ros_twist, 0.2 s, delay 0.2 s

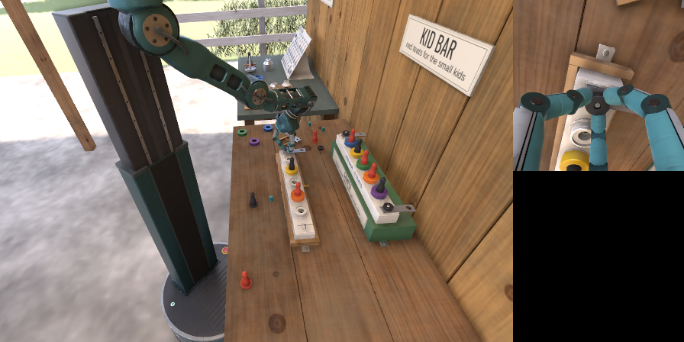R 155 455 73, 1 0 -100, 89 47 1, 18, tips 0 -16 150, 13 8 151, -18 10 151. Base. Camera 681 -364 747, -50 58 -64, 78 62 -5

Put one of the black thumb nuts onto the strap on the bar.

twist: {linear: {x: 0.006, y: -0.002, z: 0.000}, angular: {x: 0.01, y: -0.01, z: -2.08}}
gripper: {position: 0.036}
thumb: {thumb_x: 0.000, thumb_y: 0.000, thumb_z: 0.000}
index: {index_x: 0.000, index_y: 0.000, index_z: 0.000}
middle: {middle_x: 0.000, middle_y: 0.000, middle_z: -0.006}
cmd_vel: {linear: {x: 0.000, y: 0.000}, angular: {z: 0.00}}
